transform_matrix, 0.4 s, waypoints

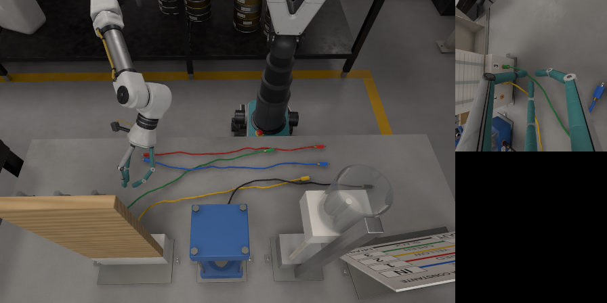R 615 -518 882, 58 -34 -74, -64 37 -67, 20, tips 0 -17 200, 14 8 200, -15 8 200. Base. Camera 980 -196 1738, -50 -2 -87, -4 100 0
matrix: -0.505 -0.643 0.576 0.615 -0.863 0.374 -0.339 -0.518 0.002 -0.668 -0.744 0.882; gripper: 0.020; thumb: 0.000 -0.017 0.200; index: 0.014 0.008 0.200; middle: -0.015 0.008 0.200
base: 0.000 0.000 0.000

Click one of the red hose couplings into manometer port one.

matrix: -0.883 -0.349 0.315 0.522 -0.470 0.655 -0.592 -0.496 0.000 -0.670 -0.742 0.866; thumb: 0.000 -0.017 0.199; middle: -0.014 0.009 0.200
